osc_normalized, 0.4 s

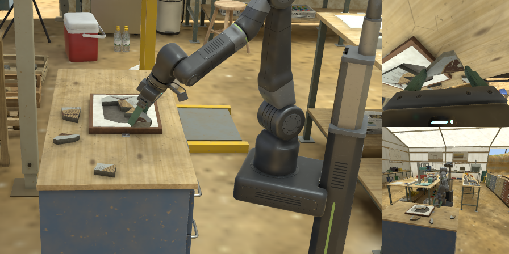R 469 231 994, 46 0 -89, 0 100 0, 93. Base. Camera -173 1927 1770, 24 -88 -41, -95 -29 6

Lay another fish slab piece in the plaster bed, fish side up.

[0.101, -0.175, -0.008, 0.002, -0.011, -0.453, -0.47, 0.000, 0.000, 0.000]
